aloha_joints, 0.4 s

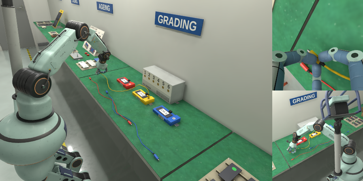R joints -33 49 77 36 37 94, 476 462 51, -2 50 -87, 3 -87 -50, 9, tips 0 -11 129, 11 4 133, -13 6 132. Torso joints 256. Base. Camera -28 -858 686, 48 72 -50, 84 -55 2
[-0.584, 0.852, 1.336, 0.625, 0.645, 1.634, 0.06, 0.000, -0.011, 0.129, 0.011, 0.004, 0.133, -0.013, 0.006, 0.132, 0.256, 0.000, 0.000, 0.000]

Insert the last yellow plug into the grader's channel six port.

[-0.582, 0.829, 1.343, 0.614, 0.658, 1.647, 0.00, 0.000, -0.009, 0.129, -0.005, 0.001, 0.121, 0.002, 0.002, 0.121, 0.256, 0.000, 0.000, 0.000]
